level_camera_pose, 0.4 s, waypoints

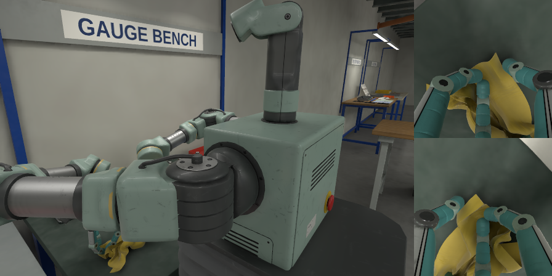R -186 492 751, 0 100 0, 75 0 -66, 22, tips 0 -37 153, 8 5 147, -8 5 146. L -301 494 607, 1 100 0, -75 1 66, 22, tips 0 38 150, 8 -4 146, -8 -4 146. Base. Camera 1372, 0 26 97, 100 0 0
R453623438500600500575500434022t500500500i500500500m500500500 L425624402501600500425501566022t500500500i500500500m500500500 B500500500

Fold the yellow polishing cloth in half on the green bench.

R454625437502600499575497434035t500477496m500500501 L425625402503600499425503566024t500503501i501500501m500499501
